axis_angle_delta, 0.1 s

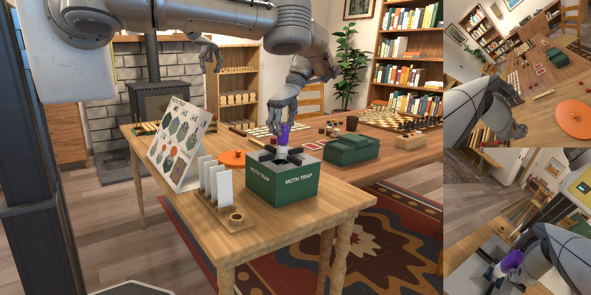R 609 -141 221, 0 -1 -100, -99 -15 0, 31, tips 14 24 134, 26 72 136, 7 72 135, -11 46 60. L 555 298 382, 0 0 -100, -97 -26 0, 47, tips 13 -19 134, 25 -82 135, 6 -82 135, -11 -44 71. Base. Camera 53 -857 487, 40 85 -34, 90 -43 -2

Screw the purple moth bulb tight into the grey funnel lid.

right position: 0.0 0.0 -0.1; rotation: 0.01 -0.01 -1.00 28.0; gripper: 1.7; thumb: 0.1 1.1 -0.2; index: -0.1 -0.6 -0.2; middle: 0.0 -0.5 -0.2; ring: 0.0 0.0 0.0
left position: 0.0 0.0 0.0; gripper: 4.7; thumb: 0.0 0.0 0.0; index: 0.0 -0.1 0.0; middle: 0.0 0.0 0.0; ring: 0.0 0.0 0.0
